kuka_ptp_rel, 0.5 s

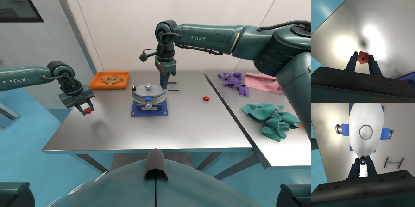R joints 105 13 -99 73 -75 90 -51, 522 -37 154, 0 0 -100, 94 33 0, 18. L joints 108 62 -118 102 -84 78 81, 451 335 50, 0 0 -100, 69 -73 0, 31. Torso joints 365. Base. Head 0 45. Camera 111 0 436, 71 0 -70, 0 -100 0

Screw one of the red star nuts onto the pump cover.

R: PTP_REL {A1 -0.21, A2 -0.26, A3 -0.02, A4 -0.74, A5 -0.10, A6 0.01, A7 -0.46}
R: GRIP(0.2)
L: PTP_REL {A1 -0.02, A2 -0.07, A3 0.01, A4 -0.07, A5 0.03, A6 0.01, A7 -0.02}
L: GRIP(0.0)
